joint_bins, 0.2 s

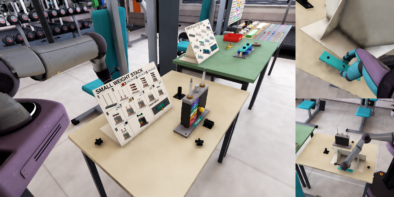R joints 19 95 46 49 101 -87 -26, 602 -110 49, 0 0 -100, -60 -80 0, 26, tips 14 27 124, 24 67 126, 7 68 125, -10 43 56, -22 42 51. Torso joints 833. Base. Camera -231 -385 640, 82 10 -56, 8 -100 -5

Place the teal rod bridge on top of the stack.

129 126 128 130 128 127 128 28 128 128 128 128 128 128 128 128 128 128 128 128 128 128 128 128 128 128 128
